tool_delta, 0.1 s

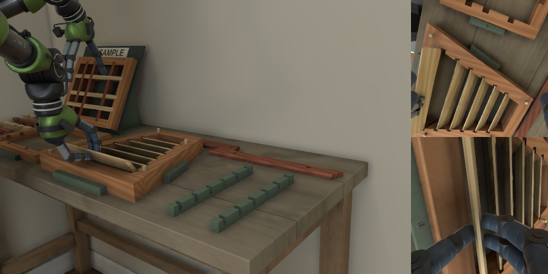R -292 277 922, 39 75 54, 48 -66 57, 3, tips 0 -11 145, 12 9 147, -12 9 147. L -340 109 1122, 0 100 1, 43 0 90, 126, tips 0 75 145, 12 -74 147, -12 -74 147. Base. Camera 356, -1 27 96, 100 5 0

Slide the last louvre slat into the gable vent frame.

R498501507500498500497t500514494i500487494m500488495 L500500500 B500500500
